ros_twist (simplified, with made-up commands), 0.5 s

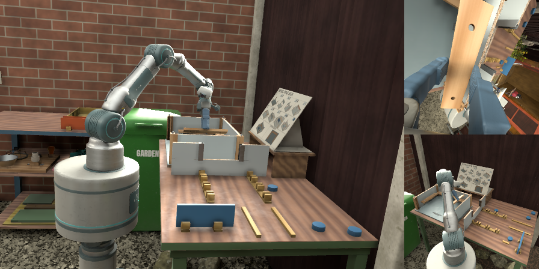R 438 350 957, 10 -63 -77, 12 -76 64, 47. Base. Camera 459 -1329 1312, -2 97 -23, 100 4 7

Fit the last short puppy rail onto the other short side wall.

twist: {linear: {x: 0.008, y: -0.031, z: -0.110}, angular: {x: -0.13, y: 0.00, z: 0.00}}
gripper: {position: 0.042}
cmd_vel: {linear: {x: 0.000, y: 0.000}, angular: {z: 0.000}}
